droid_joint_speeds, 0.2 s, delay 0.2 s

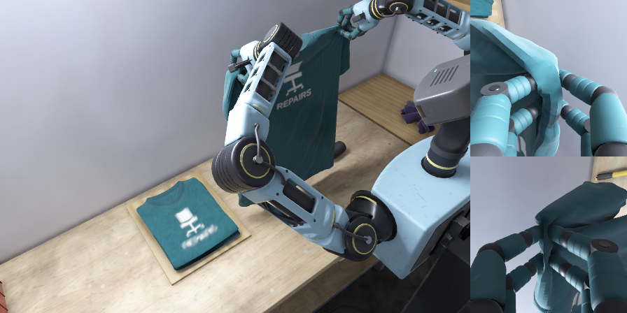R joints 132 52 -93 98 -96 83 47, 565 -240 1529, 76 -1 -65, -65 1 -76, 0, tips 18 -10 129, 19 6 127, -19 7 128, -19 -9 129. L joints 141 39 -105 96 -90 76 57, 568 157 1529, 76 0 -65, 65 0 76, 0, tips 19 9 129, 19 -6 129, -19 -7 129, -19 9 130. Torso joints 915. Base. Camera -153 632 2049, 61 -37 -71, -56 -83 -5

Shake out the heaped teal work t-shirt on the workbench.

[-0.21, -0.22, -0.06, -0.40, -0.31, -0.45, -0.05, 1.00, 0.000, 0.000, 0.000, 0.000, 0.000, 0.000, 0.000, 0.000, 0.000, 0.000, 0.000, 0.000, -0.21, -0.19, -0.12, -0.38, -0.29, -0.45, -0.04, 1.00, 0.000, 0.000, 0.000, 0.000, 0.000, 0.000, 0.000, 0.000, 0.000, 0.000, 0.000, 0.000, -0.001, 0.000, 0.000, 0.00]
